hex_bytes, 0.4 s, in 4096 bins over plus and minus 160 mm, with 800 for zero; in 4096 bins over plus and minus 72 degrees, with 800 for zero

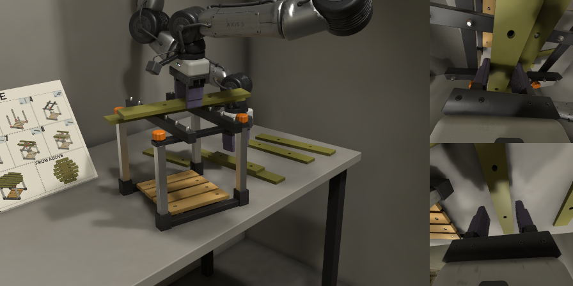R 57 504 1359, 0 100 0, 69 0 72, 51. L -65 298 1111, -6 99 11, -53 -12 84, 41. Base. Camera 1317, 0 35 94, 100 1 0

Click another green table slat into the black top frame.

8148079538008008007507DD7E2894800800800A83800800800
